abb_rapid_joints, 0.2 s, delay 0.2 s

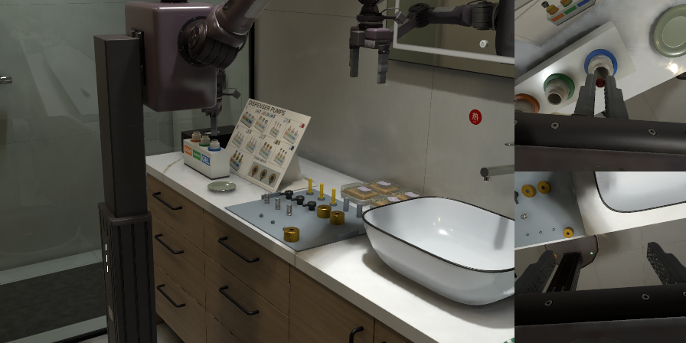R joints -22 139 31 102 -78 43 130, 460 -317 499, 0 0 -100, 0 -100 0, 110. L joints 85 85 -109 87 -66 1 -118, 379 534 174, 0 0 -100, -51 -86 0, 10. Torso joints 885. Base. Camera -519 -1685 746, 42 86 -29, 90 -44 0
T_ROB_R: MoveAbsJ [-22.0,138.8,30.8,102.1,-77.7,42.9,129.9], vmax, fine, tool0;
T_ROB_R: g_MoveTo 110.0;
T_ROB_L: MoveAbsJ [84.7,85.0,-108.6,87.3,-66.0,0.7,-118.0], vmax, fine, tool0;
T_ROB_L: g_MoveTo 10.5;
Set_torso [884.6];
Set_base [0.0,0.0,0.0];

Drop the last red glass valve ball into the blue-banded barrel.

T_ROB_L: MoveAbsJ [83.7,84.3,-109.0,86.8,-64.6,0.8,-117.7], vmax, fine, tool0;
T_ROB_L: g_MoveTo 8.1;
